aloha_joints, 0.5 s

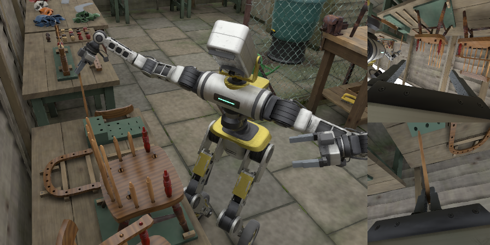R joints 134 109 -87 69 68 -87 -17, 244 -781 406, 55 -34 -77, 52 85 0, 9. L joints 130 122 -94 122 148 -84 -48, 254 328 474, 38 -86 -34, 91 41 0, 110. Torso joints 313. Base. Camera 1049 451 1089, -67 -47 -58, -59 81 3
[2.260, 2.134, -1.636, 2.126, 2.577, -1.468, -0.837, 1.00, 2.347, 1.906, -1.517, 1.201, 1.192, -1.512, -0.293, 0.08, 0.313, 0.000, 0.000, 0.000]

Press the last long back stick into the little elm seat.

[2.260, 2.133, -1.636, 2.126, 2.577, -1.469, -0.837, 1.00, 2.276, 1.815, -1.488, 1.571, 1.221, -1.673, 0.147, 0.00, 0.313, 0.000, 0.000, 0.000]
